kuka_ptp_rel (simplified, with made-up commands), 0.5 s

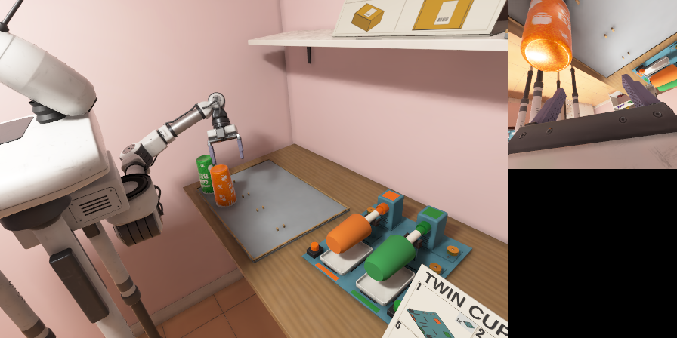R joints -85 93 72 90 -127 -113 104, 606 249 1030, -19 -49 -85, 86 -50 9, 99. Torso joints 598. Base. Camera 271 -697 1508, 37 80 -48, 86 -48 -15

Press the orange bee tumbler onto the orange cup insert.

PTP_REL {A1 2.25, A2 7.51, A3 16.65, A4 -16.38, A5 -4.55, A6 -0.71, A7 16.53}
SET_torso({t1 -1.5})
